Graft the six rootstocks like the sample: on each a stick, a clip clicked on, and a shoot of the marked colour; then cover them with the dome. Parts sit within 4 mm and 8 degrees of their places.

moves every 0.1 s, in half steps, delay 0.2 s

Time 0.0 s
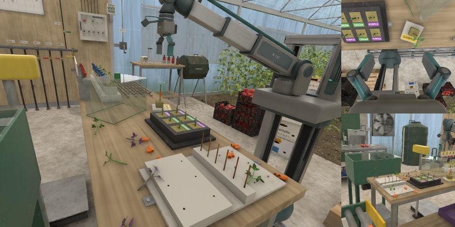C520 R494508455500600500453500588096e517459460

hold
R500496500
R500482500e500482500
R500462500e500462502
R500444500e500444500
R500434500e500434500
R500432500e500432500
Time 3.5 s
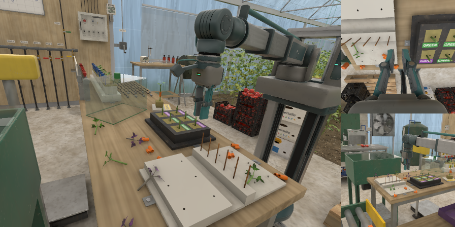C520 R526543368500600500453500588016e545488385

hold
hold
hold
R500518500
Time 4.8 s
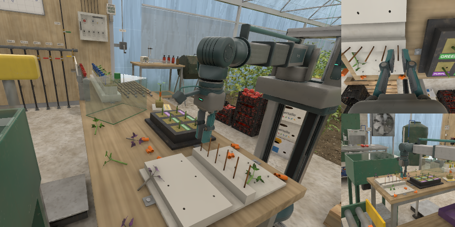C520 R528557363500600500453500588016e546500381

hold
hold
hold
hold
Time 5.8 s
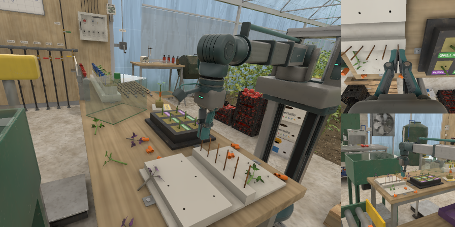C520 R528554363500600500453500588002e546497381

R469440538504502502500
R450456564503502504500
R435470586505502507500
R420484609507502511500
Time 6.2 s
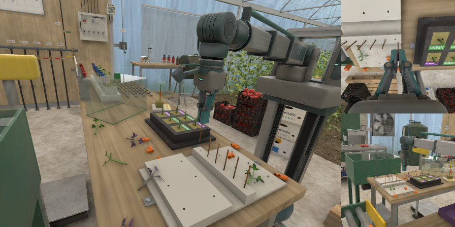C520 R525542367499600501454499589002e543486384

R414490620510502517500
R411496628511504522500
R413498632511504524500
R415500632509504521500
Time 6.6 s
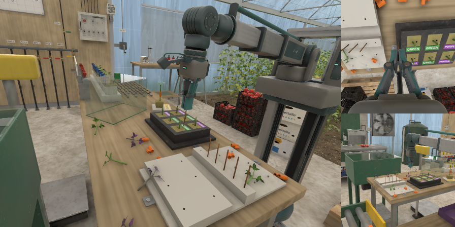C520 R512539384493600504455493589002e536484398

R421502633508502519500
R435506633503500506500
R455512631497498492500
R478522622489496474500
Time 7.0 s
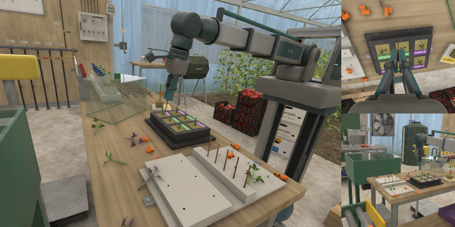C520 R499539405482598509458484589002e529485415

R497528606482494465500
R505524571485494472500
R505514539490496483500
hold
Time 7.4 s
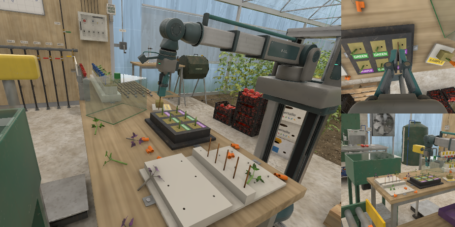C520 R495542422492600504455493589002e522487429

hold
hold
hold
hold
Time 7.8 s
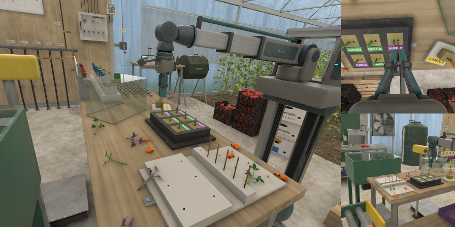C520 R495544427500600500454500589002e519488436

R500504500
R498508500500500498500
R498512500
R498514500502500496500
R500514500
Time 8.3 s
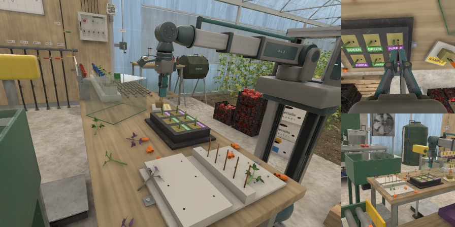C520 R495544427500600500454500589002e518489436

R500514498
R500514498500500500500
R500514500
R500516500
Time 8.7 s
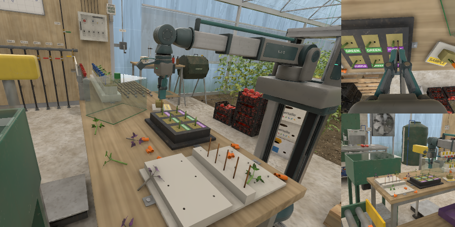C520 R495547426501600501454500589002e518491435

R500516500
R500516500
R500514500
R500514500
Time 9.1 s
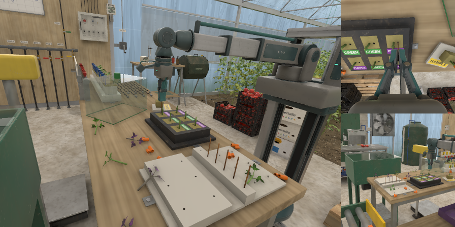C520 R495549426501600501454500589002e518493435

R500514500
R500514500
R500512500
R500510500
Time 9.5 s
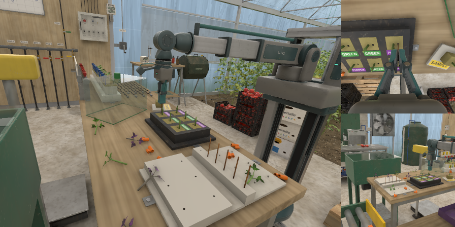C520 R495551426501600501454500589002e518494435

hold
hold
hold
hold
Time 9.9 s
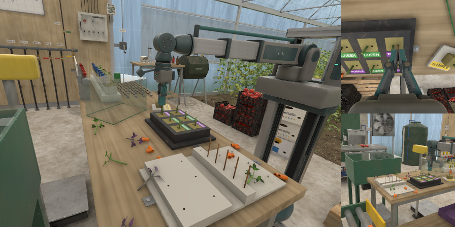C520 R495553426501600501454500589002e518496435

R500500500500500500510
hold
hold
hold
hold
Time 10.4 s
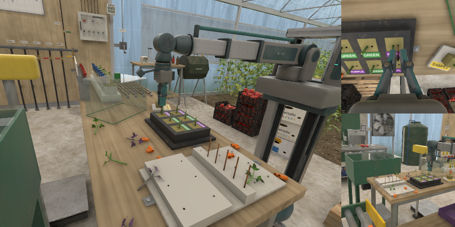C520 R495553426501600501454500589016e518496435

hold
hold
hold
R498470498
R499442494
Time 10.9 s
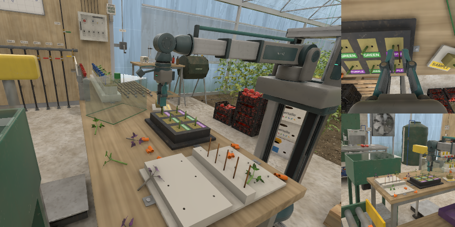C520 R495553426501600501454500589016e518496435

R502418484
R508414469
R519428444
R532444419502500500500
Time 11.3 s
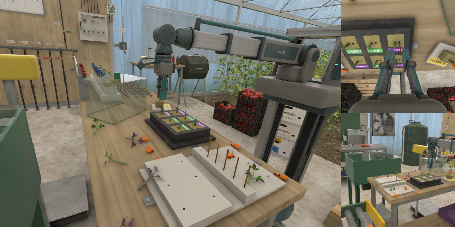C520 R495542424501600501454500589016e518487433

R550468395
R561488381
R569504372
R573510366500502498500
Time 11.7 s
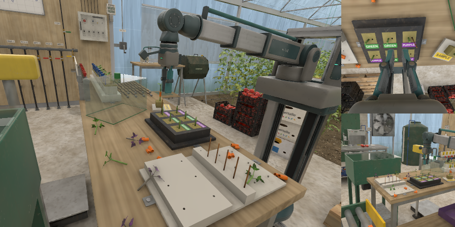C520 R501536412501600502454499589016e521481425

R574512364
R574512364
R574512364
R573512366
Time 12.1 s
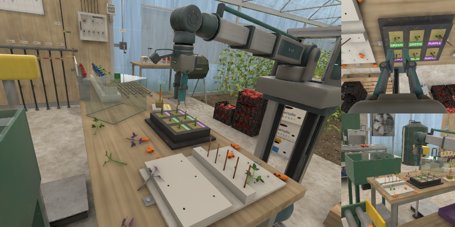C520 R514537389501600502454499589016e533482401

R571518370
R568528378
R558544394496498501500
R547554413496498503500
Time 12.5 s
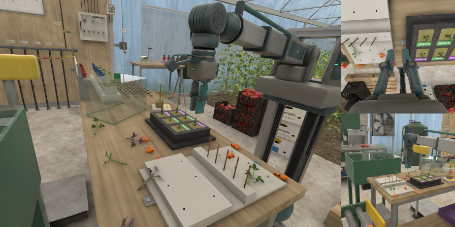C520 R525540368501600502454499589016e543485383

R531546443
hold
hold
R502504498498500500500
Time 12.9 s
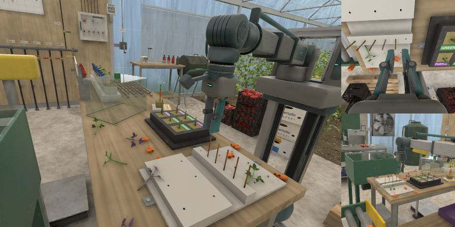C520 R532547357500600501454499589016e549491374

hold
hold
R500518500
R500536500
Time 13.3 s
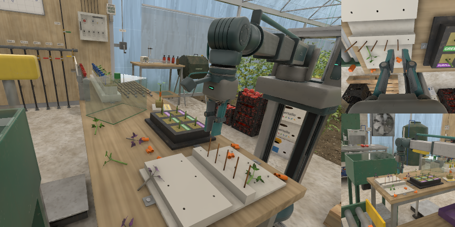C520 R532548356500600500454500589016e549491374

R500552500
R500556500
R500540500
R500524500
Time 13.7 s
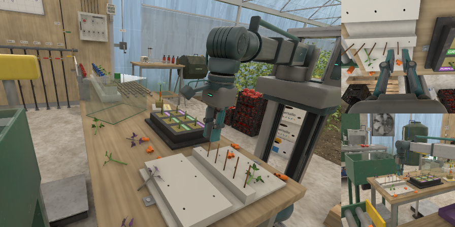C520 R532554356500600500454500589016e549497374

hold
R500502500500500500484
hold
hold
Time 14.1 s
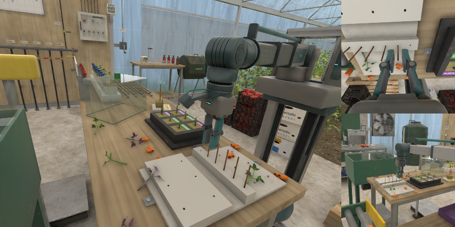C520 R532557356500600500454500589016e549500374

hold
hold
hold
hold
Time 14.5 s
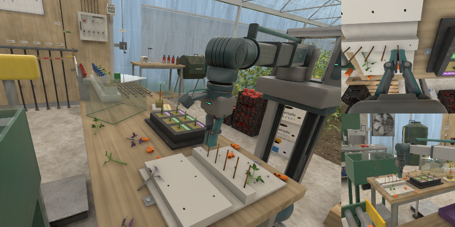C520 R532557356500600500454500589002e549500374

hold
R500472500
R500446502
R497424506
R492420515502498500500
R479424536504498501500
R466434560506496501500
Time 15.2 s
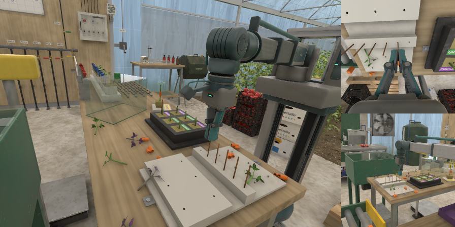C520 R532549357500600500454500589002e549491375

R452450593508496503500
R442466620509496505500
R436480641509498505500
R434488653507500505500
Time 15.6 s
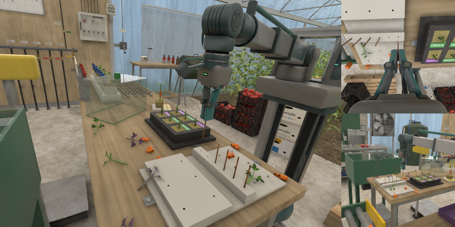C520 R526539367499600503452497588002e544483384

R434494659507502507500
R435496661
R441500660503502504500
R452502659501502504500
